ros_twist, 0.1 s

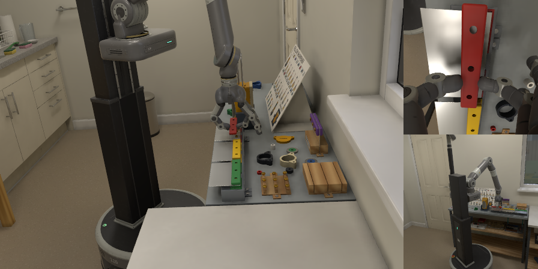R 524 -22 844, 1 1 -100, 87 49 2, 21, tips 0 -24 157, 30 95 176, 0 20 159, -30 95 176. Base. Camera 1304 -1263 1457, -55 74 -39, 82 56 -10

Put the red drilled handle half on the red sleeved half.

twist: {linear: {x: 0.026, y: 0.006, z: -0.044}, angular: {x: 0.00, y: 0.00, z: 0.00}}
gripper: {position: 0.006}
thumb: {thumb_x: 0.000, thumb_y: 0.000, thumb_z: 0.000}
index: {index_x: 0.000, index_y: 0.000, index_z: 0.000}
middle: {middle_x: 0.000, middle_y: 0.000, middle_z: 0.000}
ring: {ring_x: 0.000, ring_y: 0.000, ring_z: 0.000}
cmd_vel: {linear: {x: 0.000, y: 0.000}, angular: {z: 0.00}}
